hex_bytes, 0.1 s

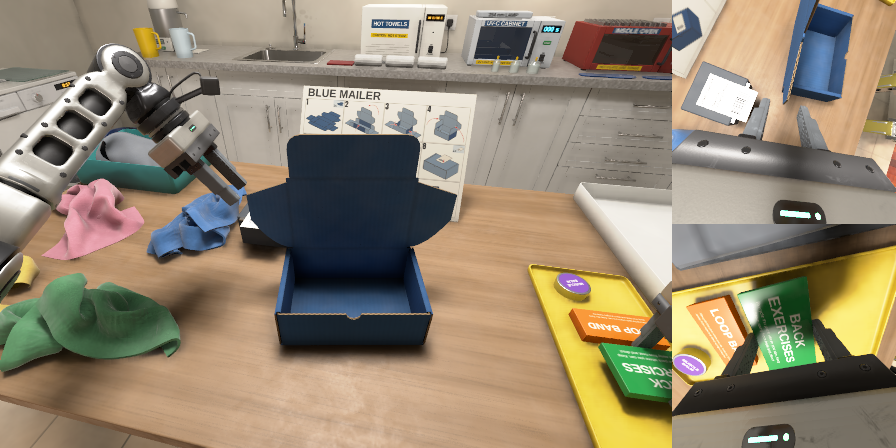R 450 427 237, -1 100 0, -15 0 -99, 75. L -166 268 458, 57 82 0, 0 0 -100, 39. Base. Camera 1271, 0 59 80, 100 0 0

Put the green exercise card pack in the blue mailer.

8038037D88008008005B5800800800800800800A4E800800800
